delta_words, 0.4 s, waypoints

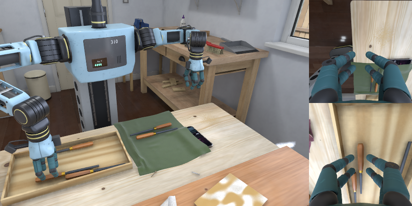R -333 516 506, 0 100 0, -37 0 93, 26, tips 19 -21 131, 19 21 132, -19 21 131, -19 -21 131. L 194 409 969, 0 100 0, 41 0 -91, 22, tips 19 19 131, 19 -19 131, -19 -19 131, -19 19 131. Base. Camera 561, 1 47 88, 100 -1 0

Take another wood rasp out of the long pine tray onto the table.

R down 24 tipaway 0 open 1t500500500i500500500m500500500r500500500 L open 1t500500500i500500500m500500500r500500500 B500500500
